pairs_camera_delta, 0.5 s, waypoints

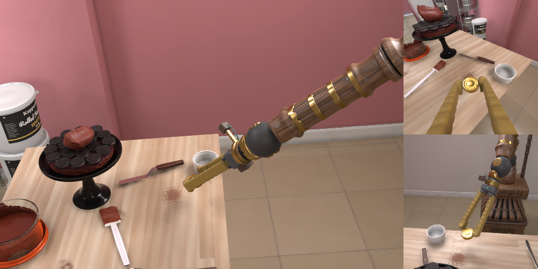R -14 135 1549, -56 38 74, 55 -50 67, 54. Camera 1981, -8 -82 -56

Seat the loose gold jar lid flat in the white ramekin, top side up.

position x=+13 y=-87 z=+112 rotation rx=-15.8 ry=+17.9 rz=-14.8 grip=-3
